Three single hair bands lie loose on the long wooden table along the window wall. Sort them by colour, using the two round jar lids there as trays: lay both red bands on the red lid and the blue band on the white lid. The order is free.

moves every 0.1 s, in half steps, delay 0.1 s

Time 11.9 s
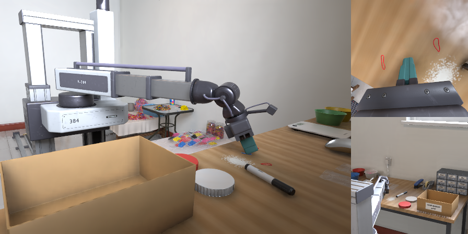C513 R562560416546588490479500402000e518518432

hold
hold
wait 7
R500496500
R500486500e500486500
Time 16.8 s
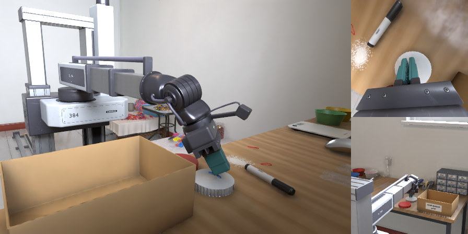C513 R529554367548587488477500403004e489512391

hold
hold
hold
hold
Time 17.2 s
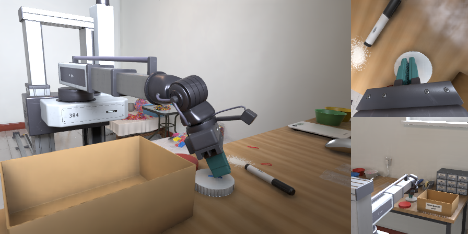C513 R529555367544589489477500403013e491512390

hold
hold
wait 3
R500494500
R500484500e498484499
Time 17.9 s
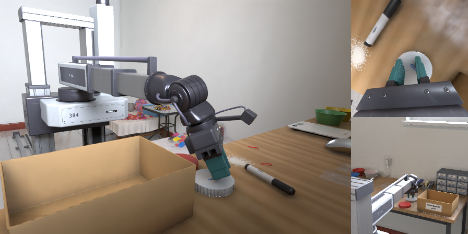C513 R529555367544589489477500403027e491512390

R500472500e498472499
R500472500e498472499
R500482500e498482499
hold
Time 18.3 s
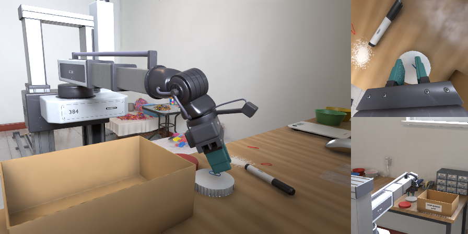C513 R529551367544589489477500403027e491507390

hold
hold
hold
hold
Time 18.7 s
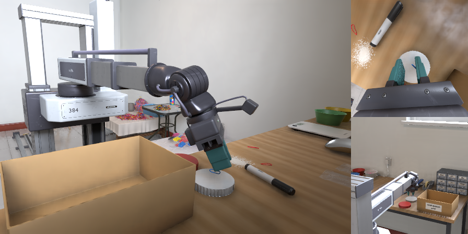C513 R529550367544589489477500403027e491507390

hold
hold
hold
hold
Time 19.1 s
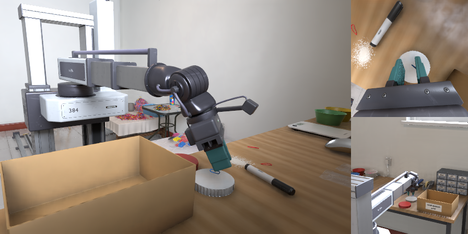C513 R529550367544589489477500403027e491507390

hold
hold
hold
hold
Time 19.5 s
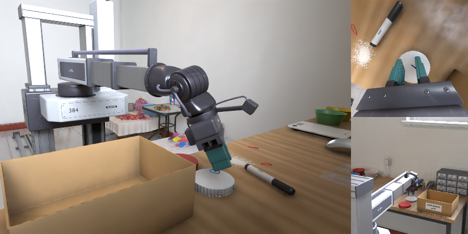C513 R529550367544589489477500403027e491507390

hold
hold
hold
hold
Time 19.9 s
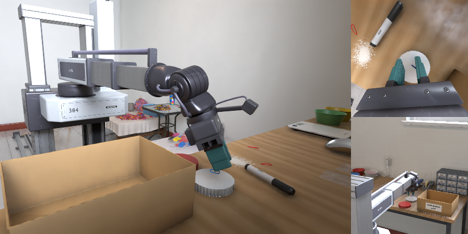C513 R529550367544589489477500403027e491507390

hold
R498506499501500507482
R496510495500500513500
R497512494499502518500
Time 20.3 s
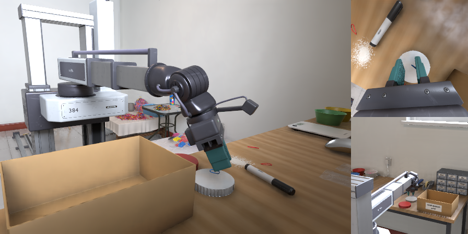C513 R529550367543590490477500403027e491507390

R497512494498502520500
R497512494500500521500
R497510494500500521500
R497510494500502521500
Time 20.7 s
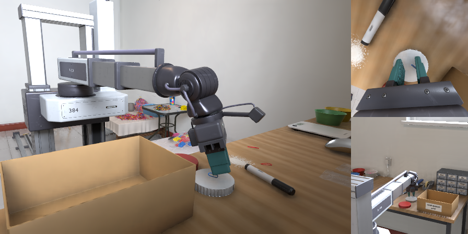C513 R528553366531595489477496403027e496507389

R496508495499502518500
R497504496499500511500
R498502499
R500500500499500502500
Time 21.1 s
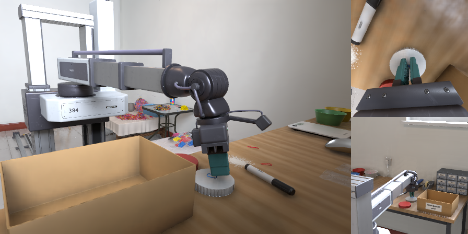C513 R528554364520597489477493403008e500507388

hold
hold
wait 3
R500502500
R500504500
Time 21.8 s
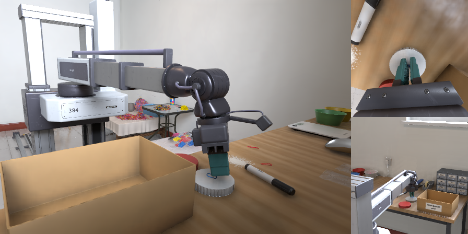C513 R528554364519598488477493403008e501507388

R500508500
R500508500
R500508500
R500508500
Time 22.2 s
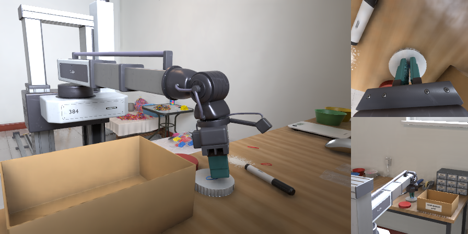C513 R528556364519598488477493403008e501508388

R500510500
R500508500
R500506500
R500504500
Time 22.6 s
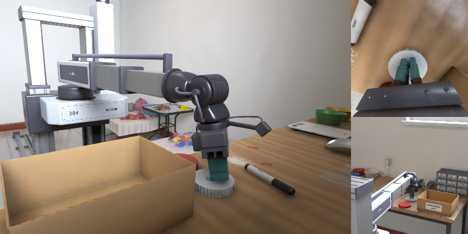C513 R528557365519597488477493403008e501510388

R500500500
hold
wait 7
R500500500500500500528
hold
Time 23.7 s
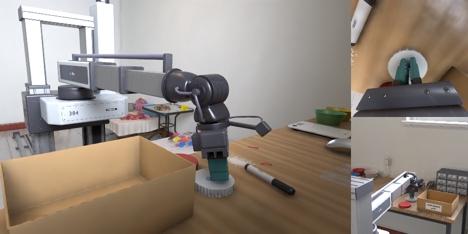C513 R528557365519597488477493403008e501510388

hold
hold
hold
R501502498500500500495
R502502501
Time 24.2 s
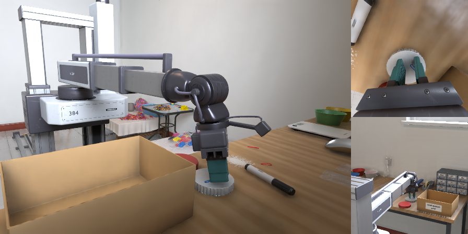C513 R527557364519598488477493403033e501510388

hold
hold
hold
hold
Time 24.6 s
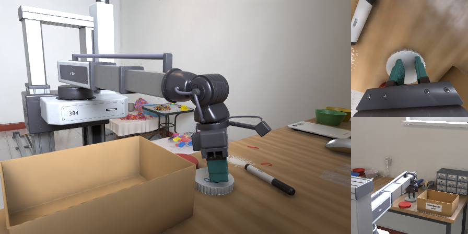C513 R527557365518598489477493403023e501510388

hold
R501500498
R501498498
R501490498e499490502
R501480498e500480500
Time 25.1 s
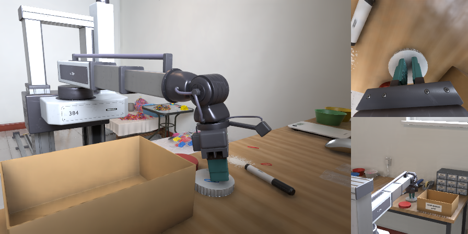C513 R527557365519598489477493403015e501510388

R500476500e499478502
hold
hold
hold
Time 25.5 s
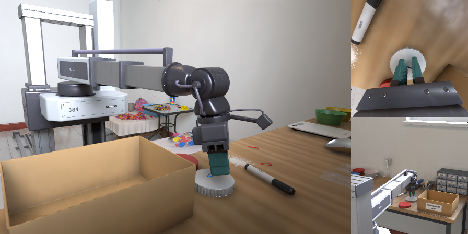C513 R528554364519598488477493403015e501506388

hold
hold
hold
hold
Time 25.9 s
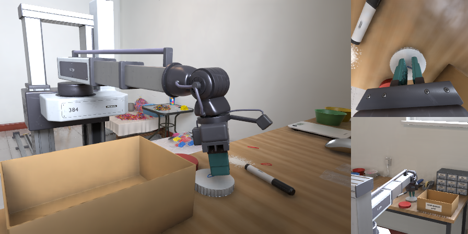C513 R528554365519598488477493403015e501506388

hold
hold
hold
hold
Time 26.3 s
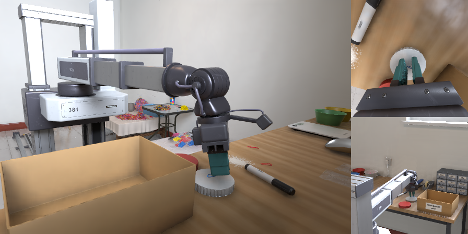C513 R528554365519598488477493403015e501506388

hold
hold
hold
hold
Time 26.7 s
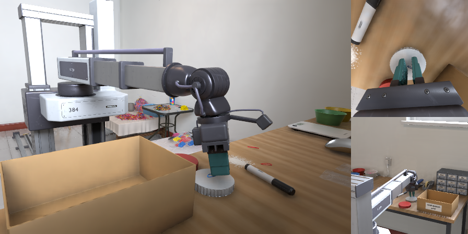C513 R528554365519598488477493403015e501506388

hold
hold
hold
hold
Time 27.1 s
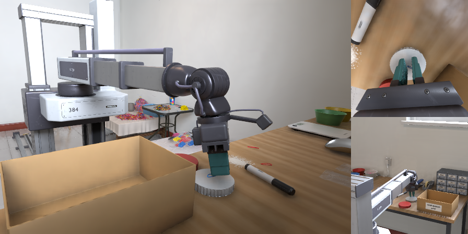C513 R528554365519598488477493403015e501506388

hold
hold
hold
hold
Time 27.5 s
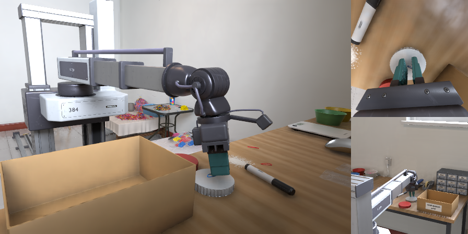C513 R528554365519598488477493403015e501506388

hold
hold
hold
hold
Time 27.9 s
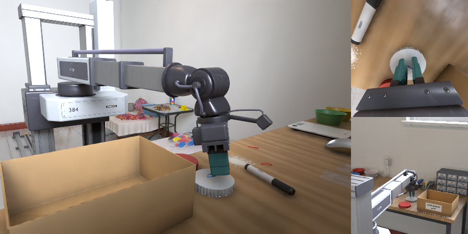C513 R528554365519598488477493403015e501506388

hold
hold
hold
hold
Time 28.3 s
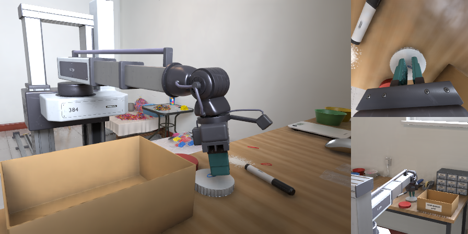C513 R528554365519598488477493403015e501506388

hold
hold
hold
hold
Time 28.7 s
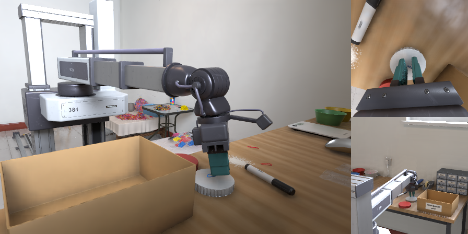C513 R528554365519598488477493403015e501506388

hold
hold
hold
hold
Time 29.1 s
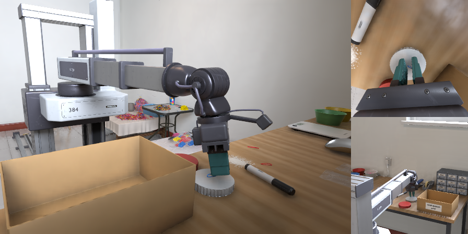C513 R528554365519598488477493403015e501506388

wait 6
R499498502503500495504
R496498503506498489500
R496496503507498488500
R496496503507498490500
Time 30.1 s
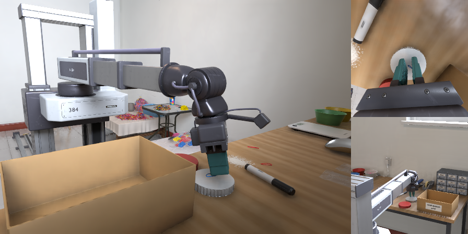C513 R527553365523597491477496403015e499506387

R498498504506500494500
R499498502502500496500
hold
hold
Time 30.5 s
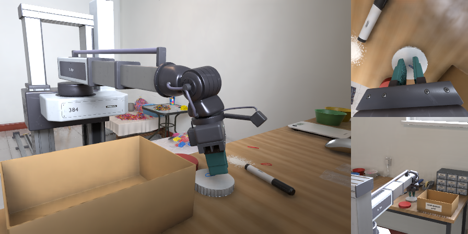C513 R527553365527596493477500403019e496506387

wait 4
R500504500
R500512500e500512500
R500518500e500518500
R500514500e500514500
hold
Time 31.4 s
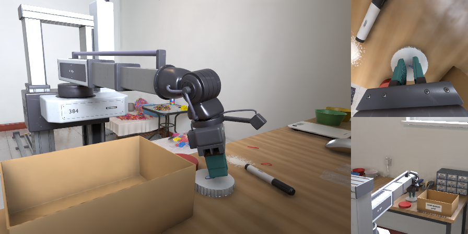C513 R527555365527596493477500403019e496508387

hold
hold
R502502496501500503500
R503502495502500505500
R506504494503500506500
